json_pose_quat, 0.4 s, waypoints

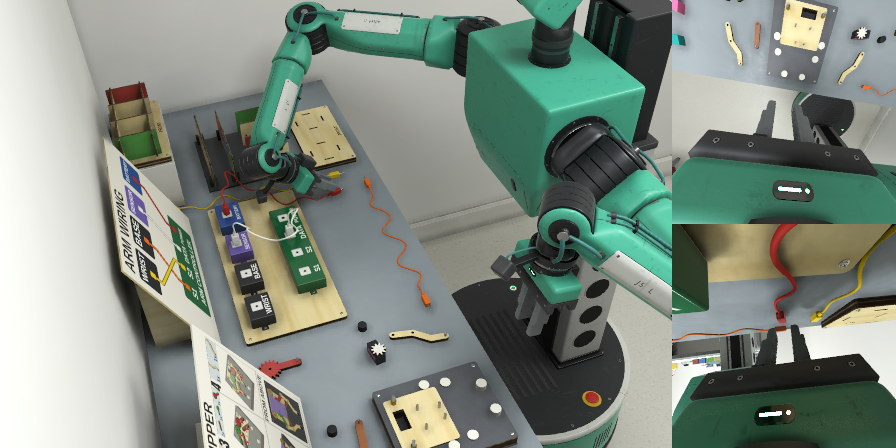R 447 -238 39, -76 -14 -64, 18 -98 0, 21. L 336 462 260, 14 -1 -99, -1 -100 1, 25. Base. Camera 802 1089 1143, -20 -72 -67, -95 32 -6
{"right": {"position": [0.447, -0.238, 0.039], "rotation": [0.038, 0.901, 0.084, -0.424], "gripper": 0.021}, "left": {"position": [0.336, 0.462, 0.260], "rotation": [0.004, 0.998, -0.005, 0.070], "gripper": 0.025}, "base": [0.000, 0.000, 0.000]}

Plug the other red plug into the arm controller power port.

{"right": {"position": [0.437, -0.239, 0.015], "rotation": [0.039, 0.901, 0.079, -0.424]}, "left": {"position": [0.337, 0.462, 0.260], "rotation": [0.003, 0.997, -0.004, 0.078]}, "base": [0.001, 0.000, 0.000]}
